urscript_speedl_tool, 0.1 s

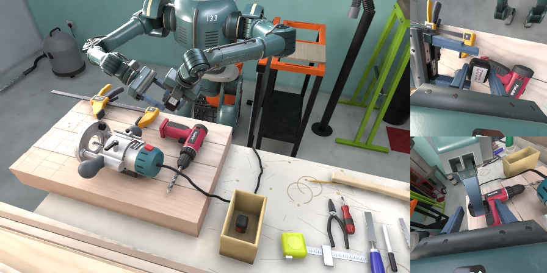R -133 557 748, 84 47 -27, -37 14 -92, 70. L -114 566 741, -41 87 28, 84 48 -25, 44. Camera 803, 0 70 71, 100 1 0

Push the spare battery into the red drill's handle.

speedl(in_tool([0.002, 0.003, 0.085, 0.00, 0.00, 0.00]), a=5) # right
rq_move(94) # right
speedl(in_tool([0.000, 0.000, 0.000, 0.00, 0.00, 0.00]), a=5) # left
rq_move(175) # left
